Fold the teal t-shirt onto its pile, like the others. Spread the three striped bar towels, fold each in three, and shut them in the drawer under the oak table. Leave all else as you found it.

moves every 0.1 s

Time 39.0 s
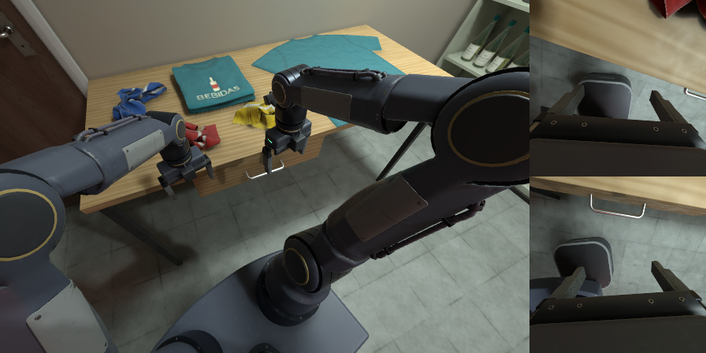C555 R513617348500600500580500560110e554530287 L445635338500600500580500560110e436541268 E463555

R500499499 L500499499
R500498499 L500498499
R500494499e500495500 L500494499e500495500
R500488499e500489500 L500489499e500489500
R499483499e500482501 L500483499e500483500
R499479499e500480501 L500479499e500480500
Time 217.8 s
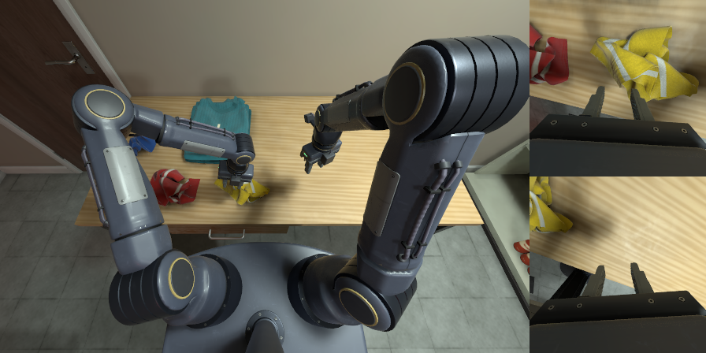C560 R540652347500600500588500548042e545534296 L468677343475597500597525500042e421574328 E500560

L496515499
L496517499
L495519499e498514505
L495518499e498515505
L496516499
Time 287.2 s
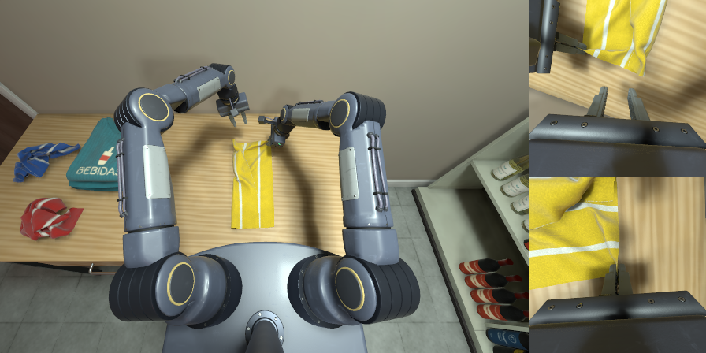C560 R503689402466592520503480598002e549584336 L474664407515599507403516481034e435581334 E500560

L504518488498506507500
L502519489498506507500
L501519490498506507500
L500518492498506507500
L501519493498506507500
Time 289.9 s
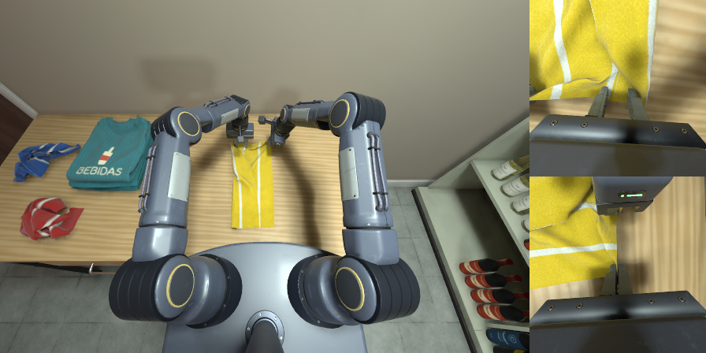C560 R503689402466592520503480598002e549584337 L472694402496600500400496497032e445597339 E500560

hold
hold
hold
L500501499500500500496
hold
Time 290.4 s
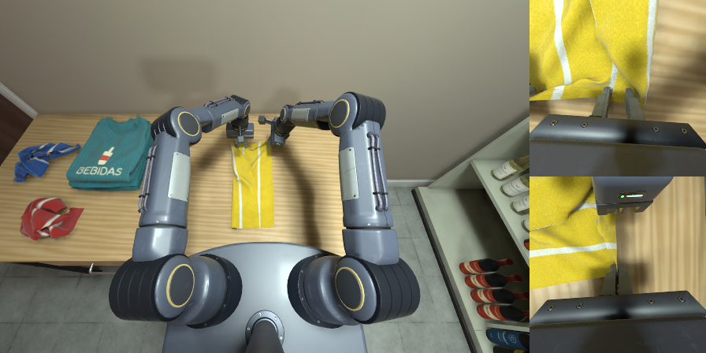C560 R503689402466592520503480598002e549584337 L472694402496600500400496497024e445598339 E500560

L501500498500500501496
L502500498
L502501498500500501497
L502500498500500500500
L502500498500500500495
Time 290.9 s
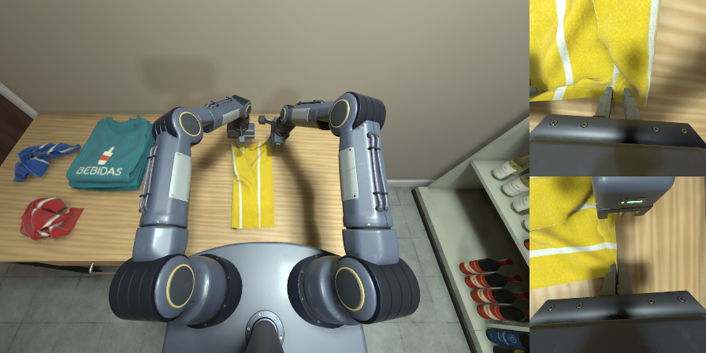C560 R503689402466592520503480598002e549584337 L473694402495600500400495497017e446598339 E500560

L503501499
L503500499500500500494
L503500498500500500494
L503502498
L504502499
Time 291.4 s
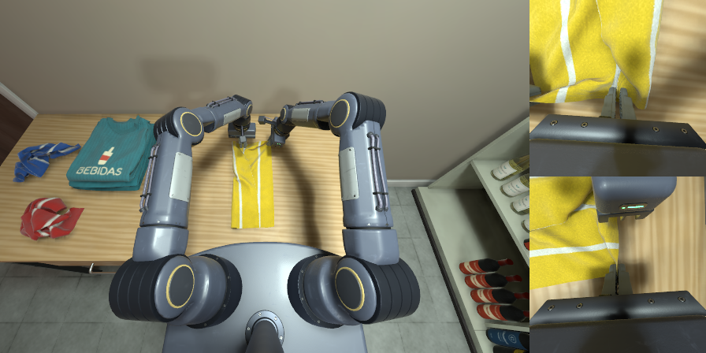C560 R503689402466592520503480598002e549584337 L474694402495600500400495497006e447598339 E500560

L505502498
L505502498
L505502498
hold
hold
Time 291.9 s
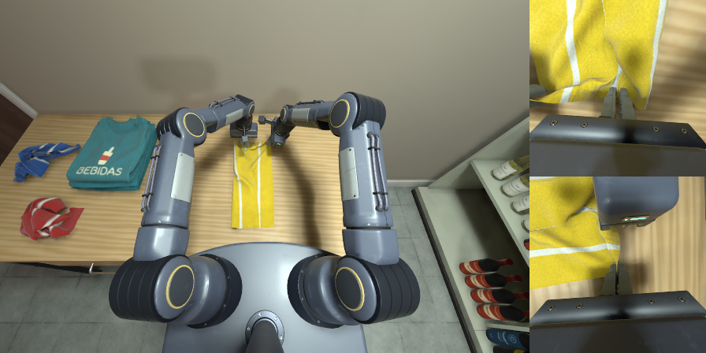C560 R503689402466592520503480598002e549584337 L476694402495600500400495497006e448598339 E500560

hold
hold
R500498499 L501498498
L500495498
R500496499 L500489498
R500495499 L498484498500500499495
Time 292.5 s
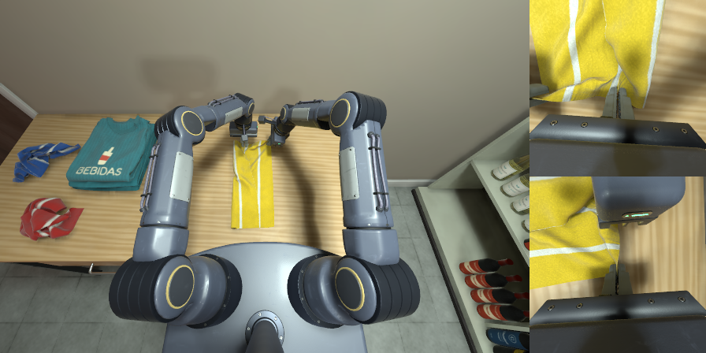C560 R503688402466592520503480598002e549583336 L476691402495600500400495497003e448597339 E500560

R500492498 L497481498501500498500
R501490498500500501500 L495482498502501497500
R502488497 L493483497504501495500
R504486496500500501500 L490483496504501494500
R505484495500500501500 L488483495504501494500
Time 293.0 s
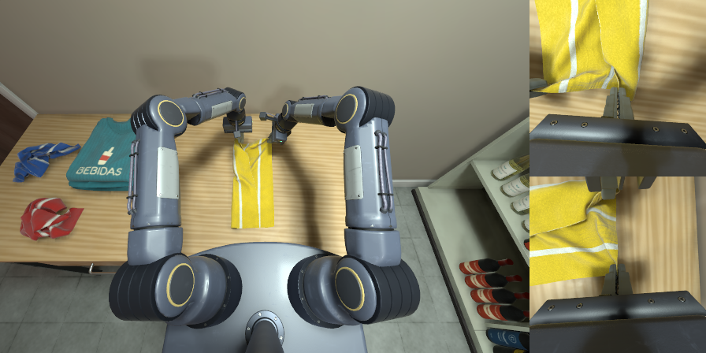C560 R504682401464591520504480598002e551579335 L472682401503600505400503499002e440587337 E500560

R506483495500500501500 L488483495504501494500
R507483494500500501500 L489483495504501494500
R507483494500500501500 L490484494504501494500
R507483493499500501500 L491483494504501494500
R507483492 L492483493503501495500
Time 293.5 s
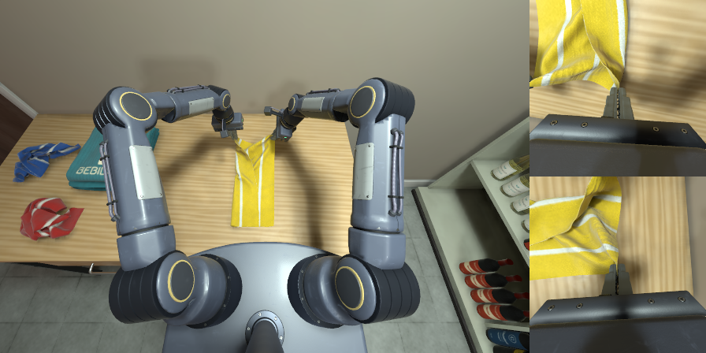C560 R507674398463591519504482598002e555572332 L467674398513598512401513501002e428578332 E500560

R508484491498500501500 L493484492502500495500
R509484491 L494484490503500495500
R510484491499499501500 L493483490503500495500
R510484490499499501500 L494483489503500496500
R510485490 L495485490503500496500
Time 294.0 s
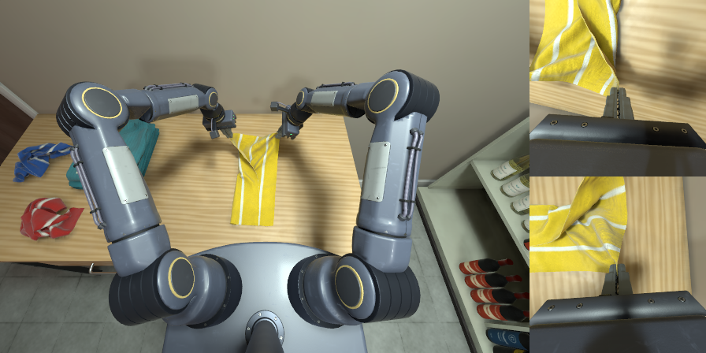C560 R512666394461591516503484599002e560566328 L463666394521596517402521502002e419571325 E500560

R509486491499500500500 L496487490502500496500
R507489492498500500500 L497490492501500497500
R505492494 L498492494501500498500
R503495496
hold
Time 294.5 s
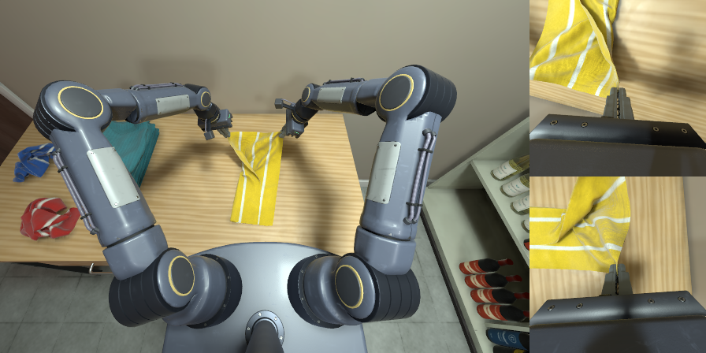C560 R515662391461591515503486599002e563562325 L462662391524595519403524503002e414567321 E500560

hold
hold
L500499499
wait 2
R502495495 L502495495501501499500
R505490491500500501500 L503490490502502499500
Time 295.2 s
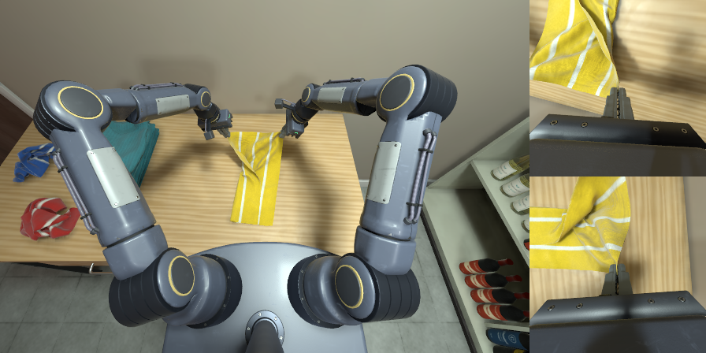C560 R515662391461591514503486599002e563561324 L462662391525595519403525503002e414566320 E500560

R508483485499500501500 L505483484502503499500
R510479481498499501500 L507479481502504498500
R511475478498499501500 L508475478502505498500
R512474476498499501500 L508474475502505498500
R513473474498500501500 L510472474503505498500
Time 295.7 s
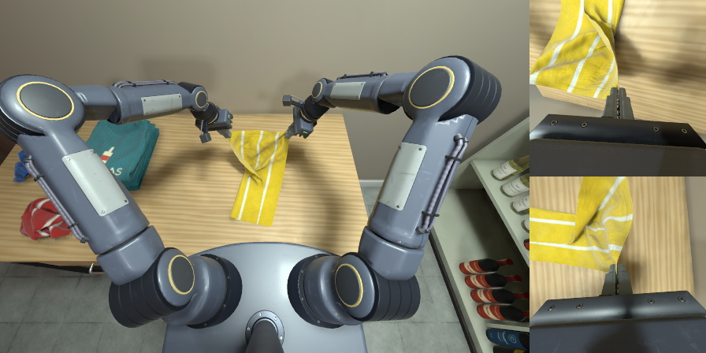C560 R520651381460591512503488599002e569552316 L466651381529593521404527511002e411557312 E500560

R513473474498500501500 L510473474503505498500
R513472474498499501500 L510473474503506497500
R513472474497499501500 L510472474502506497500
R512473474 L509473474502505498500
R512474475498500501500 L510473475503505498500
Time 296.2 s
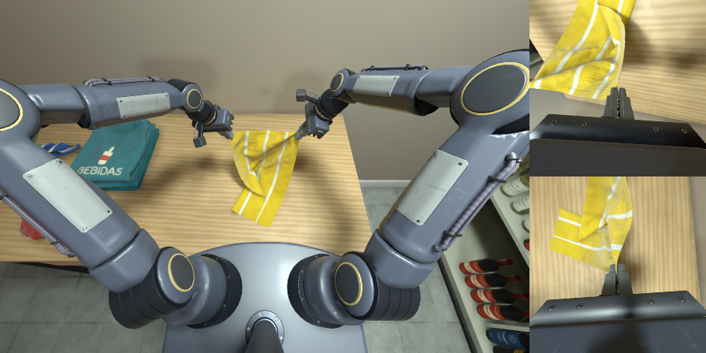C560 R526637369458590508502492600002e575542302 L470637369534591523407530521002e408548299 E500560

R512473474498499502500 L510473474503505498500
R513473474497499502500 L511473474502506498500
R513473474 L511473474502506498500
R513473474498500500500 L511473474502505498500e494492476
R513473473 L510473473502504498500e493493476
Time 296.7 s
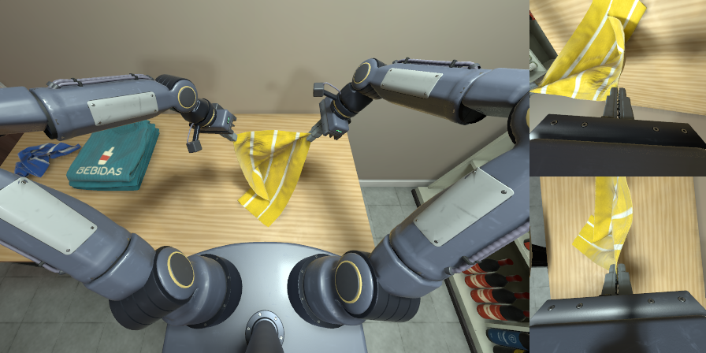C560 R533624356456590505501495600002e578535286 L476624356539589524410531531002e407541286 E500560

R513473473498499500500 L511474473502505498500e493495477
R512474473 L512474474502505498500e494496478
R512474474 L512474474502505499500e494498479
R512473474499500500500 L512473474502505499500e494498480
R513473473498500500500 L512473473502505499500e493499481
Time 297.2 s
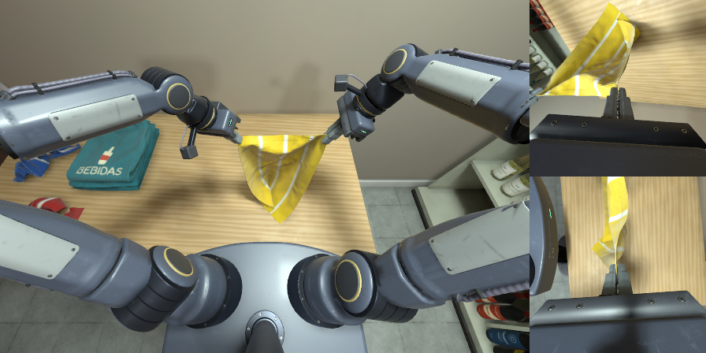C560 R539610343456590503501497600002e579530269 L482610343543587524414532540002e404538274 E500560

R512474473 L512474474502505498500e490502485
R512473474 L512473474502505498500e486507489
R512473474498499500500 L512473473502505499500e482512497
R512473474 L512472473502504499500e481515503
R511472475 L511471475502504499500
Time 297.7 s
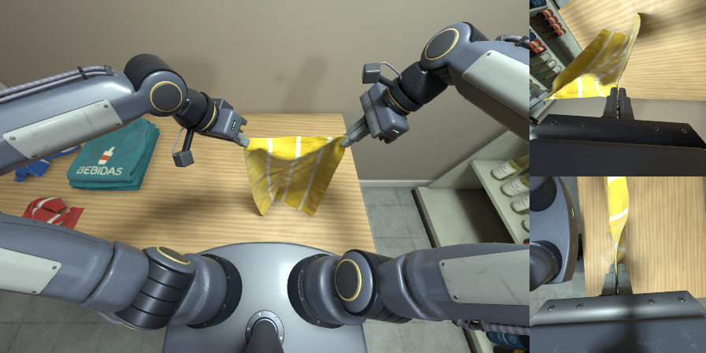C560 R546597330456590500500500600002e578529253 L488597330547585524418532547002e398542269 E500560

R510472475 L511471475502503500500
R510473477 L510473477501503500500
R509476480 L509476479501503500500
R506481485 L507481484
R504486489 L505486489500501501500
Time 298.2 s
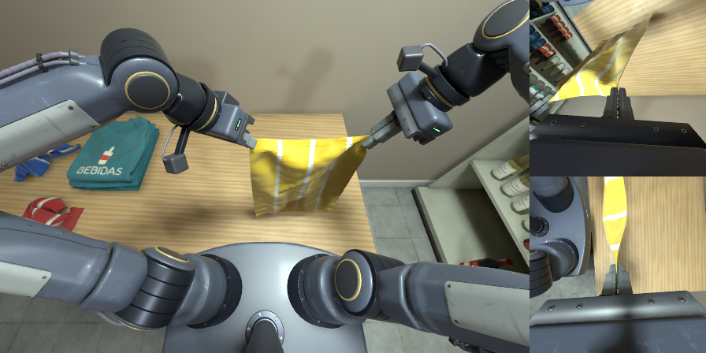C560 R550584320456590500500500600002e575529241 L492584320548585524420531551002e396543269 E500560

R502493494 L503492494
R501498497
hold
hold
hold
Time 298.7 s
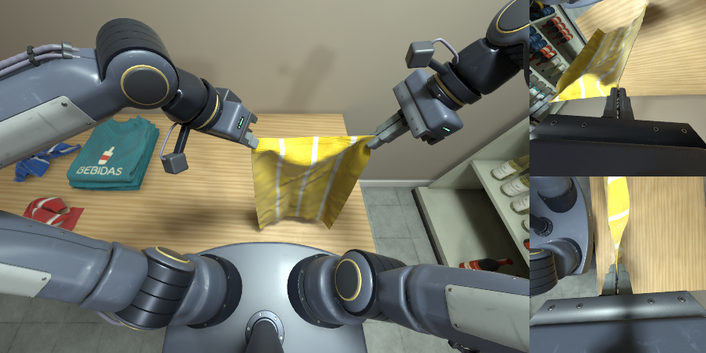C560 R551582318456590500500500600002e575530240 L493582318547585523420530552002e397543269 E500560

hold
L499501499
hold
hold
hold
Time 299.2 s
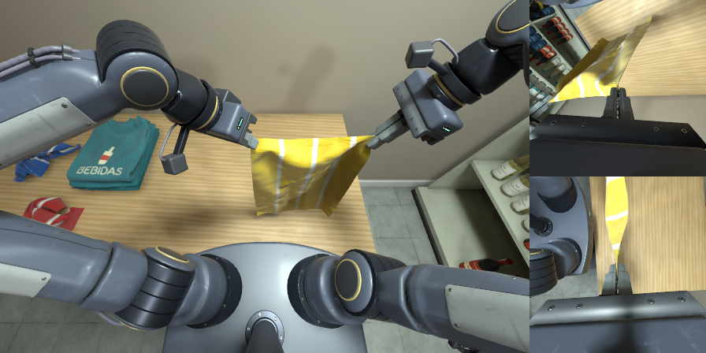C560 R551582318456590500500500600002e575530240 L493582318547585523420530552002e396543269 E500560

R500499499
hold
hold
hold
hold
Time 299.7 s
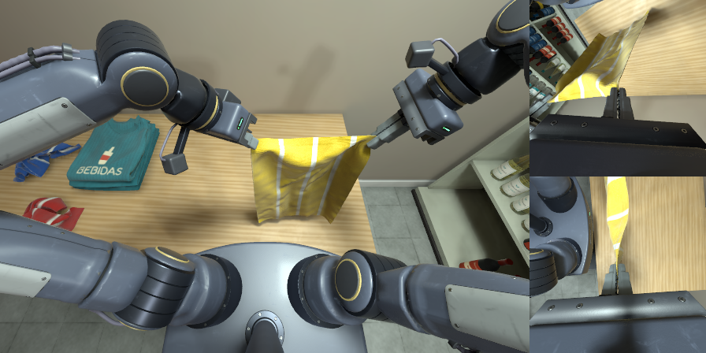C560 R551582318456590500500500600002e575530240 L493582318547585523420530552002e396543269 E500560

hold
hold
hold
hold
hold
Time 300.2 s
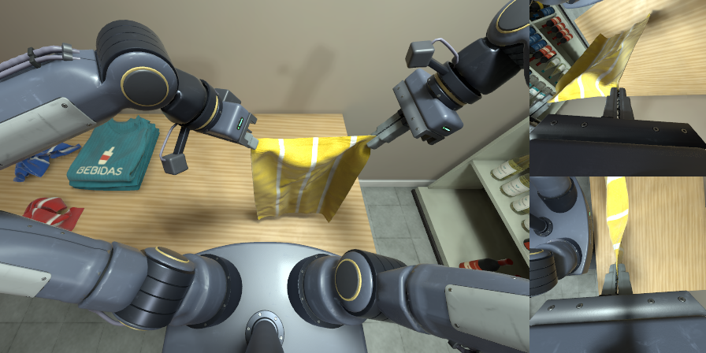C560 R551582318456590500500500600002e575530240 L493582318547585523420530552002e396543269 E500560

hold
hold
hold
hold
hold
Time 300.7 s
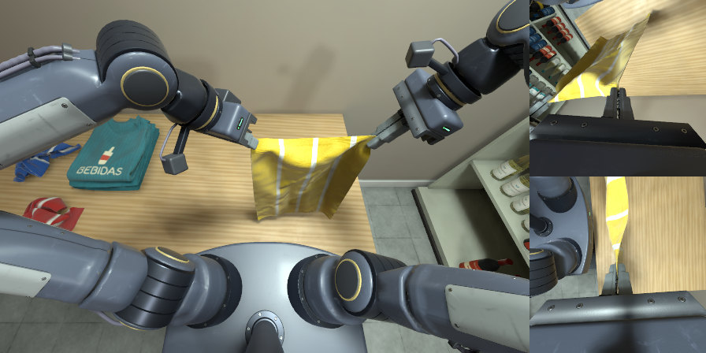C560 R551582318456590500500500600002e575530240 L493582318547585523420530552002e396543269 E500560

hold
R500500490 L500498491498501500500
R500501482 L500497482495502500500
R499503476 L500497476492503500500e497502501
R499506478 L500500478490503500500
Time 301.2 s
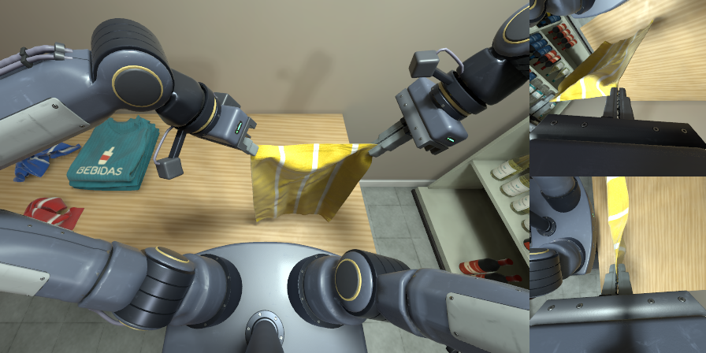C560 R551583312456590500500500600002e574531234 L493582313548586517421534551002e395544270 E500560

R500515490 L500508491492502500500
R501524503 L500517504
R501529513 L500523514498500500500
R500530518 L500526519499499500500e508495501
R500528521 L500526522499498500500e510493502
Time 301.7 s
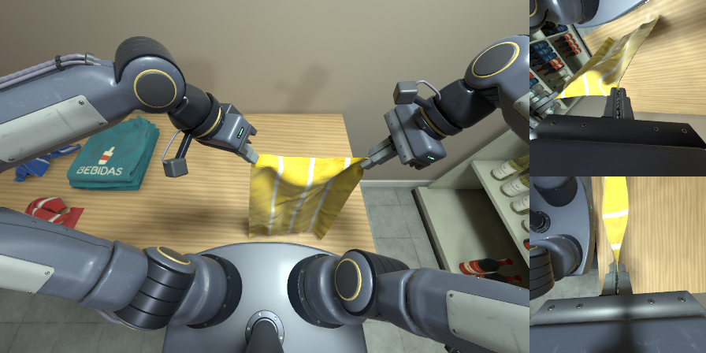C560 R551595314456590500500500600002e574530237 L493590315548587509422538549002e397543271 E500560

R500526523 L499526524e506498512
R500524524 L499524526500498499500e501505523
R500525525 L500525527499497499500e500508527
R500524525 L500524526499497500500
R500523524 L500523525500497500500
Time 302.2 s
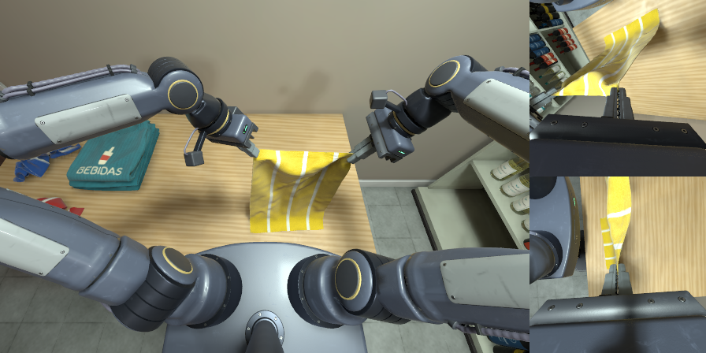C560 R551608327456590499500500600002e578529253 L493604328548587509420539545002e399544281 E500560

R500523523 L500523524500496500500
R500523523500500499500 L499523524499496500500
R500523524 L499523524499496500500
R500523524501501499500 L499523525500496500500
R500523524501501499500 L500523525500496500500
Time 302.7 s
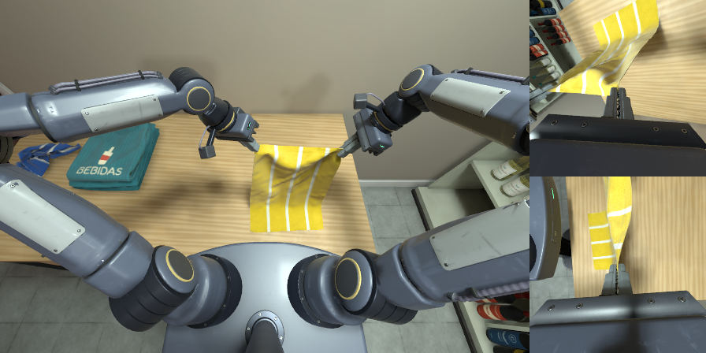C560 R551621340457590500500500600002e580531271 L493616342547588511417540539002e400549293 E500560

R500523524 L500523525500497500500
R500523525 L500523526500497499500
R500523525500500499500 L500524525499496499500
R500523525 L500524525499496500500
R500523524 L500524525499496500500
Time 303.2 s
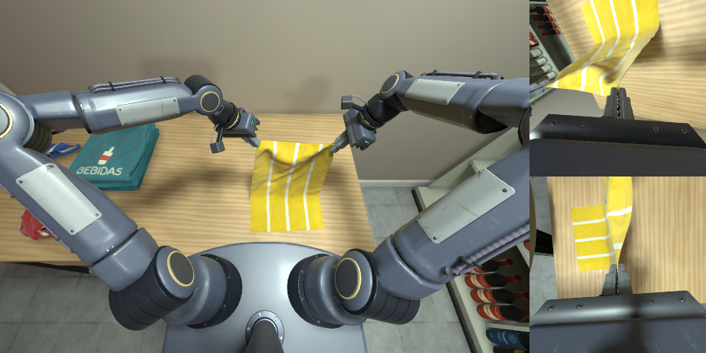C560 R551633353458591500500500600002e581537288 L493629355547588512415541533002e403557305 E500560

R500523524 L500523525500496500500
R500522523 L499523524500496500500
R499523524500500499500 L500524524500497500500
R500522523 L500524524500497500500
R499523523 L500524524500496500500
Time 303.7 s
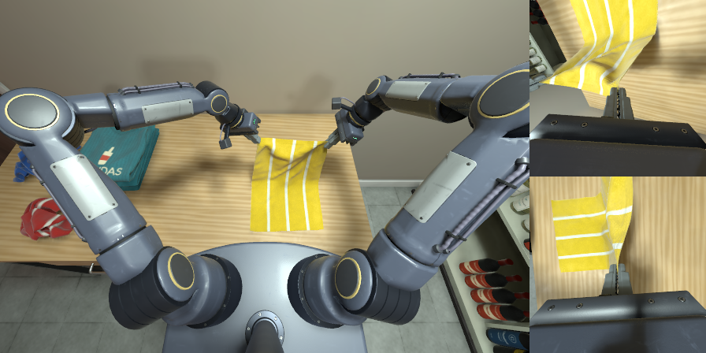C560 R551645366459591499500501600002e581546303 L493642368546588514413541528002e406566315 E500560

R500523522501501499500 L499524524500496500500
R500523522 L499525524501496500500
R500523522501500499500e494521525 L500525524501496499500
R500523521500500499500 L500524523501496499500
R499524522 L499525523500496500500
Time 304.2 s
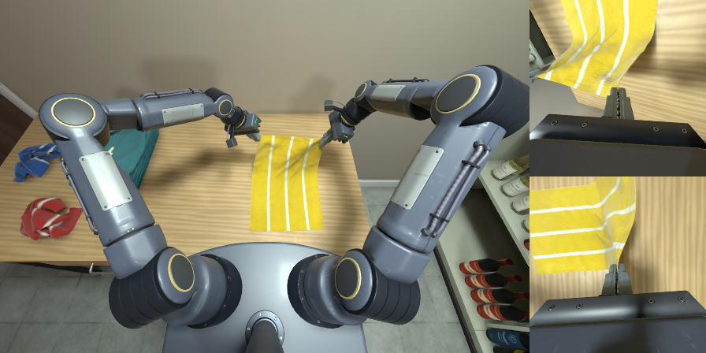C560 R551658377460592500500500600002e579556315 L492655381545587518412541522002e410576323 E500560

R500523521500500499500 L500525523500496500500
R501524522 L500526524500496500500
R500523521 L500525524501496500500
R500523522501500499500 L499525524501496500500
R499521521 L500524523501496500500
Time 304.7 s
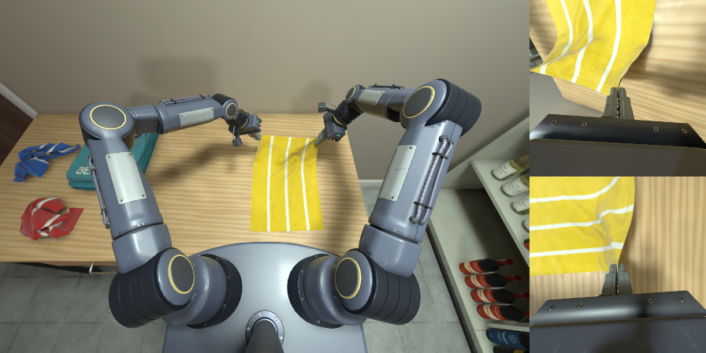C560 R551670389461592500500500600002e577570325 L493668393544587521410541516002e415587330 E500560

R500522522 L499525524500496500500
R500523522500501499500 L500524524500496499500
R500522522 L500523524501497499500
R499521523500500498500 L500523525501496499500
R500520522 L500523525502496500500
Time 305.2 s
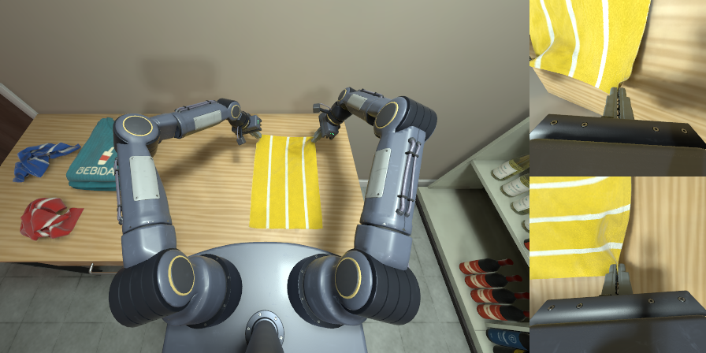C560 R551682401463593500500500600002e573586334 L492681407544587524410542511002e422601335 E500560

R500519521500500498500 L500521524502496500500
R500516518 L500518521502497499500
R499512515501500498500 L500513517502497499500
R499508510 L499510512
R499504504 L500504506501499500500
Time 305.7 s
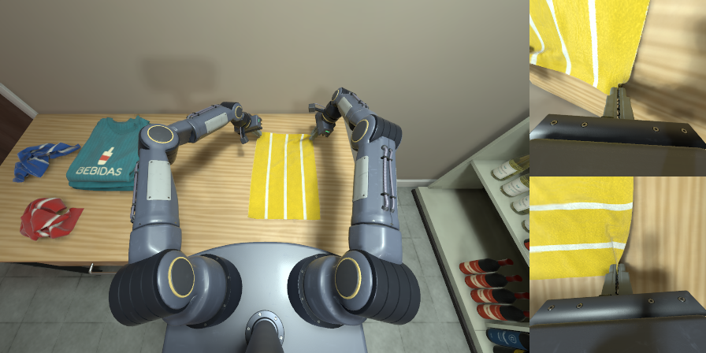C560 R551690410466594500500500600002e567603338 L492690417543586528410543507002e429611338 E500560

R500501500
hold
hold
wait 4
R499498498
hold
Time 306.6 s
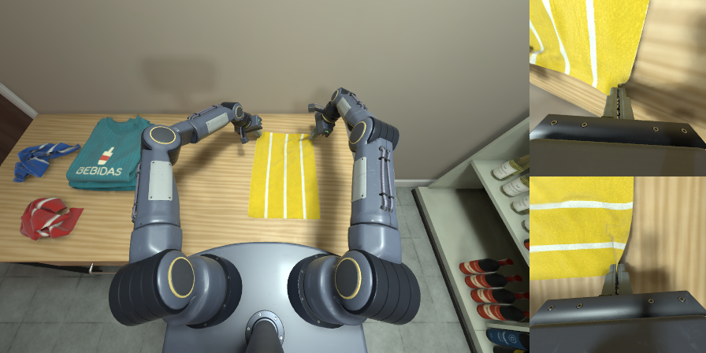C560 R551690411466594500500500600002e567604338 L492691417543586528410543507002e430612338 E500560

hold
R500499498
R500500498500500500523 L499499498500499500523
R500500499
R500500500 L498500499500500500500
R499499500 L498500499
